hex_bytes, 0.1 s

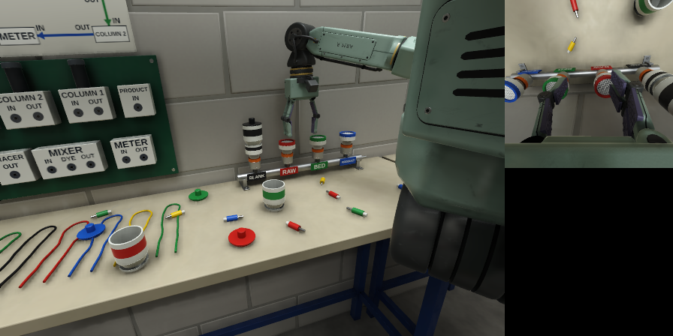R 138 150 701, 0 100 1, -98 0 -20, 72. Base. Camera 316, -2 35 93, 100 7 0

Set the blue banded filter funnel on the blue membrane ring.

89D70482D7F37FA87966A800800800
